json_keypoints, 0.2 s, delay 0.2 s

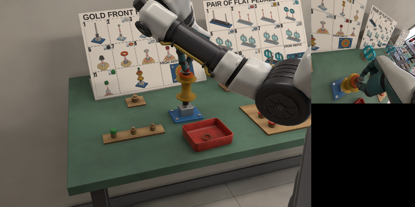R 455 -430 163, 0 0 -100, -9 -100 0, 5, tips 14 33 124, 16 60 125, 6 45 63, -10 43 56, -22 42 51. Base. Camera 164 245 458, 44 -75 -50, -87 -49 -4
{"arm": {"points": [455.1, -429.9, 282.9, 456.2, -417.4, 162.9, 454.1, -441.9, 162.9], "thumb": [14.4, 32.9, 124.2], "index": [16.2, 59.7, 125.0], "middle": [6.4, 45.3, 63.0], "ring": [-10.3, 43.2, 56.0], "little": [-22.1, 41.8, 50.6]}, "base": [0.0, 0.0, 0.000]}

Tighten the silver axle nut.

{"arm": {"points": [457.3, -430.8, 283.2, 452.0, -416.3, 163.2, 462.1, -444.6, 163.1], "thumb": [13.1, 28.3, 124.5], "index": [16.5, 64.5, 125.3], "middle": [6.4, 45.4, 63.1], "ring": [-10.6, 42.7, 55.8], "little": [-21.7, 41.9, 50.5]}, "base": [0.1, 0.0, 0.000]}
